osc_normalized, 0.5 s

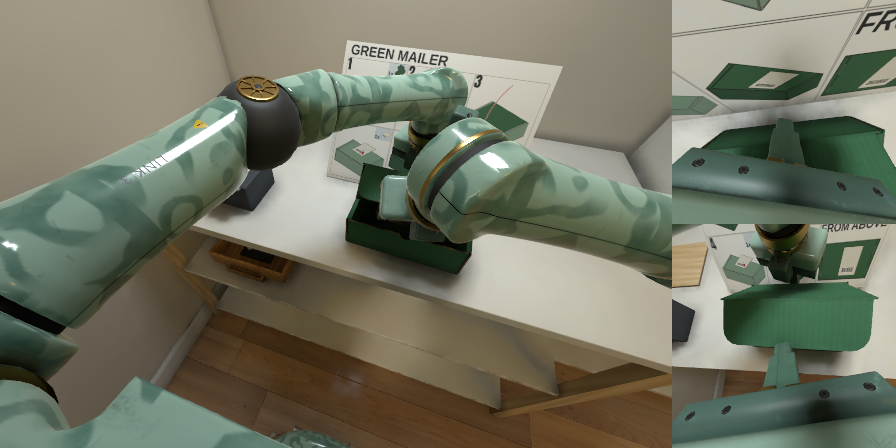R 479 10 166, 58 14 -80, 23 -97 0, 0. L 666 6 65, 17 -5 -98, -35 -94 -1, 0. Base. Camera 179 25 474, 60 21 -77, 33 -94 0

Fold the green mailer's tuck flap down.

[0.180, -0.006, -0.237, -0.012, -0.001, 0.002, 1.00, 0.005, 0.002, 0.061, 0.000, 0.000, 0.000, 1.00, 0.000, 0.000, 0.000]
